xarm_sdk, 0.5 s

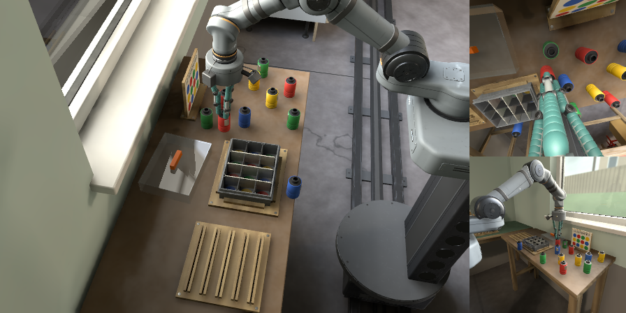R 665 22 100, 1 0 -100, 50 -87 0, 17. Base. Camera 473 953 1046, 11 -63 -77, -98 -18 1
arm.set_servo_cartesian([664.7, 22.5, 99.9, 179.8, -0.6, 29.8])
arm.set_gripper_position(116)
base.move(0.0, 0.0, 0.0)

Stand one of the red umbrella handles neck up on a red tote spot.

arm.set_servo_cartesian([632.9, 68.7, 178.4, 179.8, -0.4, 29.8])
arm.set_gripper_position(64)
base.move(0.0, 0.1, 0.0)
